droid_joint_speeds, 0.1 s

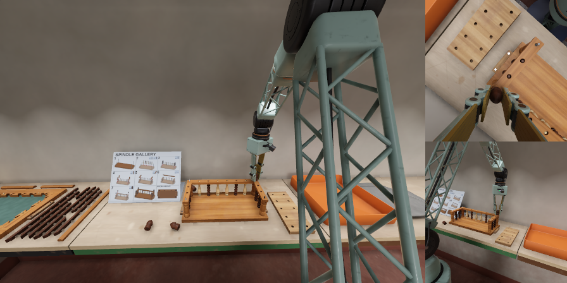R joints 27 24 107 0 49 140, 646 -318 1003, 0 0 -100, -22 98 0, 27. Torso joints 11. Base. Head -21 20. Camera 67 177 1482, 88 -34 -34, -36 -93 0

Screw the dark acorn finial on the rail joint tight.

[0.00, 0.00, 0.00, 0.00, 0.00, 1.47, 0.99, 0.000, 0.000, 0.000, 0.00, 0.00, 0.00]
